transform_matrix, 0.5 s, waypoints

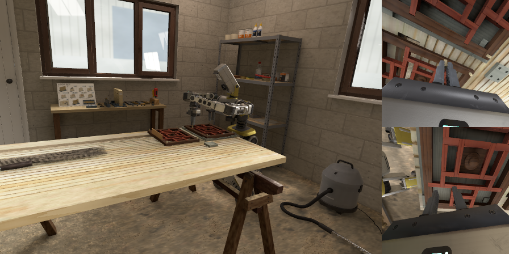R 239 -23 854, 1 0 -100, 95 31 1, 33. L 497 87 857, 0 1 -100, -22 97 1, 7. Base. Camera 1471 1655 1312, -50 -83 -25, -86 51 6
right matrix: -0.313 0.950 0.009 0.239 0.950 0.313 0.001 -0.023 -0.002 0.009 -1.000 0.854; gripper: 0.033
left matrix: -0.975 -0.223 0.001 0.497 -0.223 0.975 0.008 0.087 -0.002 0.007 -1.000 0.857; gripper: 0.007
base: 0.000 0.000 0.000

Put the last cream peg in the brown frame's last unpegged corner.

right matrix: -0.383 0.924 -0.004 0.220 0.924 0.384 0.001 -0.041 0.002 -0.003 -1.000 0.843
left matrix: -0.999 -0.046 0.004 0.449 -0.046 0.999 -0.001 -0.080 -0.004 -0.001 -1.000 0.842; gripper: 0.000
